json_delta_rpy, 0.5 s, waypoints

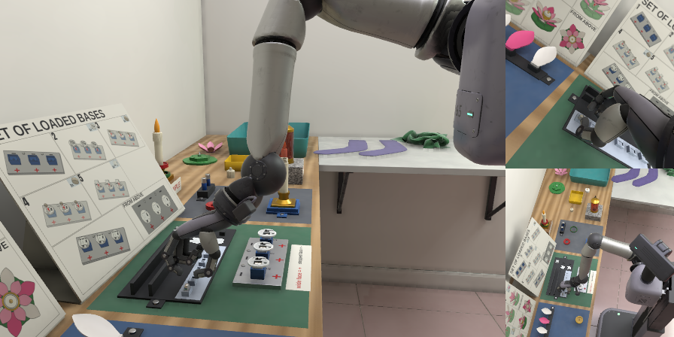R 495 -12 32, 8 27 -96, 99 -10 6, 8, tips 14 25 91, 15 54 92, 6 36 62, -8 34 55. Base. Camera 303 532 353, 16 -96 -25, -99 -16 -1

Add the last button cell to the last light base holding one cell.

{"arm": {"position": {"x": 5.5, "y": 0.6, "z": -20.9}, "rotation": {"roll": 0.1, "pitch": -0.2, "yaw": 0.0}, "thumb": {"thumb_x": 0.2, "thumb_y": -0.1, "thumb_z": 0.3}, "index": {"index_x": -0.8, "index_y": 0.3, "index_z": -0.1}, "middle": {"middle_x": 0.0, "middle_y": 0.0, "middle_z": 0.1}, "ring": {"ring_x": 0.0, "ring_y": 0.0, "ring_z": 0.1}}, "base": {"forward": 0.1, "left": 0.0, "turn_left": 0.0}}
